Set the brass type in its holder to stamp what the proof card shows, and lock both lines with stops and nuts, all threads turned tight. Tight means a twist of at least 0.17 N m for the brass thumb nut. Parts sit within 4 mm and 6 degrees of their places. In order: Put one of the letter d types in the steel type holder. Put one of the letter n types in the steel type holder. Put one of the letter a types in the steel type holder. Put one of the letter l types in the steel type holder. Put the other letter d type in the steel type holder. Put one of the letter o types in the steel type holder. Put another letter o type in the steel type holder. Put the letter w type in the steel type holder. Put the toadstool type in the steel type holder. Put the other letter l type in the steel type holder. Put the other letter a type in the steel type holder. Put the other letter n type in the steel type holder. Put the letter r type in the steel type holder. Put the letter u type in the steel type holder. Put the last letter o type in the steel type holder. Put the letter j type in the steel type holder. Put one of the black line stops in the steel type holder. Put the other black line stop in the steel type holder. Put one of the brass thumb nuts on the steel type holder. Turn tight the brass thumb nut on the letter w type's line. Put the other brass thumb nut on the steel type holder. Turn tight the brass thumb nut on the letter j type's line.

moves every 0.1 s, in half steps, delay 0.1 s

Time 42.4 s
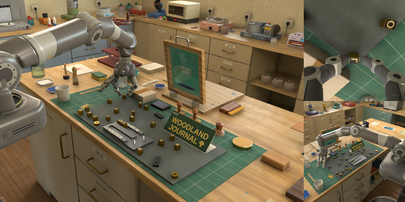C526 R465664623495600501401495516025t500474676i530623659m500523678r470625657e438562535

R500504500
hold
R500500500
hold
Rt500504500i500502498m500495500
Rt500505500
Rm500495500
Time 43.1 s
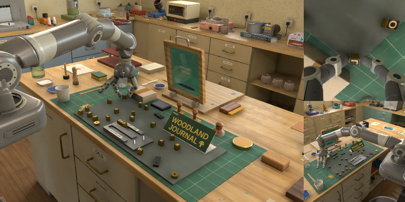C526 R465665623495600501401495516022t500476676i530622659m500521678r470625657e438562535

Rt500505500m500494500
Rt500503499i500502498m500494498r500499501
Rt500508497i500499501m500486494r500494505
Rt500513494i500495504m500479490r500493506
Rt500514494i500492506m500479490r500493506
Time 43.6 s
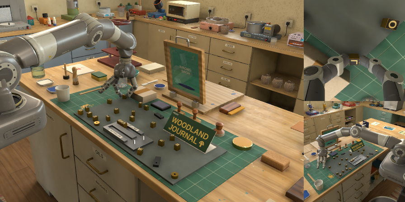C526 R465665623495600501401495516016t500479676i530621661m500518678r470622659e438562535

R500496500t500515495i500491507m500478491r500492506
R500480500t500514495i500492506r500492506
R500462500i500492505r500492506
R502452496500506500500i500496503r500492505
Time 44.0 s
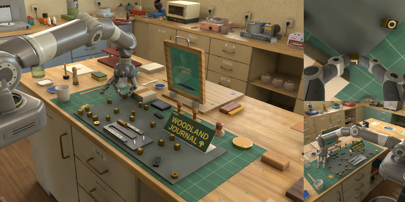C526 R465662623495600501401495516015t500479676i530611668m500518678r470613667e438559534

R502454492500514500500i500497502r500492505
R503470480500536500500i500496502r500494504
R502490466500560500500i500499501r500493504
R503500454500578500500i500498501r500495502e499432478
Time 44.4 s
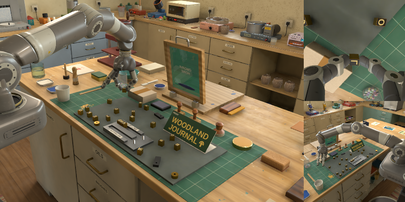C526 R465655620496600502407495536015t500479676i530605672m500518678r470605672e440549530

R505498450500590500500i500497501r500498501e475426487
R505498448500596502500i500499501r500498501e473430485
R507498446500596502500i500497501r500496502
R509498443498596500500i500497501r500497501
